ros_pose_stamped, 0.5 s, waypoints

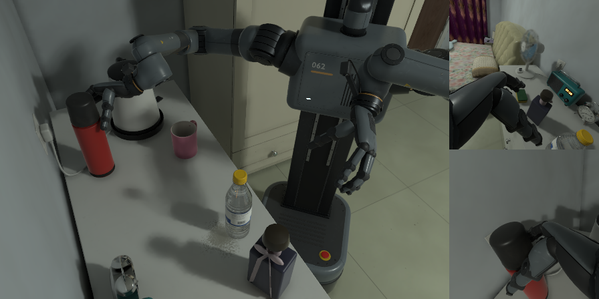R 419 -626 193, 77 -24 -58, -29 -96 1, 96, tips 17 -13 122, 29 106 123, 6 107 125, -18 107 121. L 468 1 270, 45 -59 -67, -78 -63 3, 96, tips 17 13 122, 29 -105 124, 6 -107 125, -18 -107 121. Camera 1028 -38 809, -68 -23 -69, -32 95 0
right_pose: {position: {x: 0.4186, y: -0.6261, z: 0.1934}, orientation: {x: 0.881, y: -0.131, z: 0.450, w: 0.070}}
right_gripper: {position: 0.0960}
right_thumb: {thumb_x: 0.0168, thumb_y: -0.0127, thumb_z: 0.1219}
right_index: {index_x: 0.0291, index_y: 0.1060, index_z: 0.1235}
right_middle: {middle_x: 0.0056, middle_y: 0.1070, middle_z: 0.1246}
right_ring: {ring_x: -0.0180, ring_y: 0.1068, ring_z: 0.1211}
left_pose: {position: {x: 0.4678, y: 0.0015, z: 0.2701}, orientation: {x: 0.827, y: -0.389, z: 0.360, w: 0.188}}
left_gripper: {position: 0.0960}
left_thumb: {thumb_x: 0.0170, thumb_y: 0.0128, thumb_z: 0.1219}
left_index: {index_x: 0.0289, index_y: -0.1048, index_z: 0.1239}
left_middle: {middle_x: 0.0056, middle_y: -0.1072, middle_z: 0.1247}
left_ring: {ring_x: -0.0180, ring_y: -0.1069, ring_z: 0.1213}

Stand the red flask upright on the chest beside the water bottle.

right_pose: {position: {x: 0.4259, y: -0.6284, z: 0.1773}, orientation: {x: 0.881, y: -0.131, z: 0.450, w: 0.070}}
right_index: {index_x: 0.0291, index_y: 0.1059, index_z: 0.1235}
left_pose: {position: {x: 0.4676, y: 0.0015, z: 0.2703}, orientation: {x: 0.827, y: -0.389, z: 0.361, w: 0.188}}
left_thumb: {thumb_x: 0.0169, thumb_y: 0.0128, thumb_z: 0.1219}
left_index: {index_x: 0.0294, index_y: -0.1064, index_z: 0.1240}
left_middle: {middle_x: 0.0056, middle_y: -0.1074, middle_z: 0.1247}
left_ring: {ring_x: -0.0183, ring_y: -0.1063, ring_z: 0.1214}
